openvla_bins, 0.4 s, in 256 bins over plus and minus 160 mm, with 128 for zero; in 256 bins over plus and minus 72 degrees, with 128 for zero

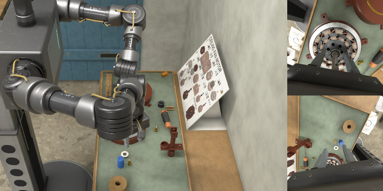R -40 175 1394, -4 72 69, -84 35 -41, 46. L -83 104 1649, -3 73 69, 95 -18 24, 60. Base. Camera 1294, 4 -73 -69

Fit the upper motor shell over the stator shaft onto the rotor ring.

128 128 128 128 128 128 107 128 123 123 128 128 128 143 128 128 128
